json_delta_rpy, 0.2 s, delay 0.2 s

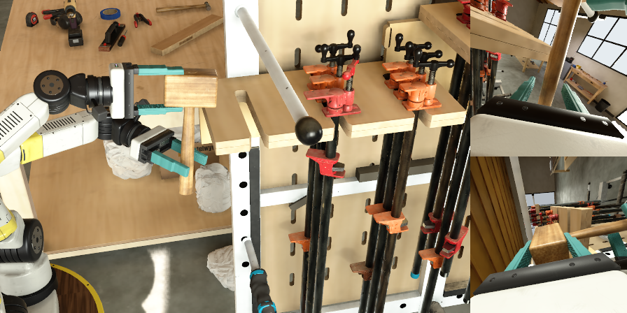R 544 -2 1594, 99 6 -13, -12 -14 -98, 74. L 565 -30 1408, 72 -67 -15, -65 -74 18, 66. Camera 451 -1191 2256, 15 80 -58, 98 -19 -2

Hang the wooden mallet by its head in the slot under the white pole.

{"right": {"grip": 0.58}, "left": {"position": {"x": 0.0, "y": 0.1, "z": 0.0}, "rotation": {"roll": 0.0, "pitch": 0.1, "yaw": -0.1}, "grip": 0.24}}
